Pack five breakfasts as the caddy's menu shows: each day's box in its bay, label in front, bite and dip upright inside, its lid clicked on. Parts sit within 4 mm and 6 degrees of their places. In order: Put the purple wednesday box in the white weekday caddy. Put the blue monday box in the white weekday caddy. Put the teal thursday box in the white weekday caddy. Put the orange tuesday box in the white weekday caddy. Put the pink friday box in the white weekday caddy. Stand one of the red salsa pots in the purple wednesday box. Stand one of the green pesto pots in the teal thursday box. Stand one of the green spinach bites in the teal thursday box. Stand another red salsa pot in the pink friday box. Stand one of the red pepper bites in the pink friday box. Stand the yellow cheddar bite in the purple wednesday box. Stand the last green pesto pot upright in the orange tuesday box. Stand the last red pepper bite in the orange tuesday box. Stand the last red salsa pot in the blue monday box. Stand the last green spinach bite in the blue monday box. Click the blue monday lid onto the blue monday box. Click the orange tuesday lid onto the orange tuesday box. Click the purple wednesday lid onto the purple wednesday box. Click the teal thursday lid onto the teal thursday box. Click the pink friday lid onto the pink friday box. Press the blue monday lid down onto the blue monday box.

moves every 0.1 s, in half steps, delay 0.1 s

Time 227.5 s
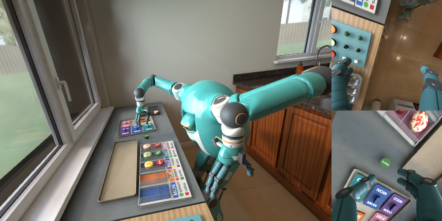C519 R447622521498600498435498424047t500467646i512532647m488531647e468554594 L543604351500600500592500540126t500583641i512418642m488418642e613533372

R502522501500498500500
R502538501501494498500
R502548504501492498500
R502540501
R502524501498498499500
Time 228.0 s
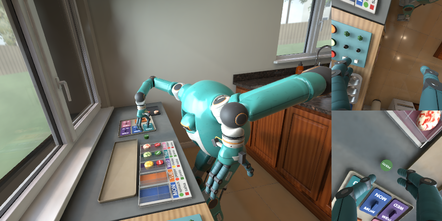C519 R447631522499600499438498421047t500467646i512532647m488531647e467558593 L543604352500600500592500540126t500583641i512418642m488418642e613533372

R500512500
R499506502500498500500
hold
R500500500
hold
R500500500
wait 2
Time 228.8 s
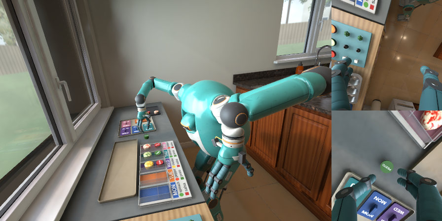C519 R447633522499600498439498421047t500467646i512532647m488531647e467558594 L543604351500600500592500540126t500583641i512418642m488418642e613533372

R500508500
R503518499499500502500
R504530498
R504538498
R501538498
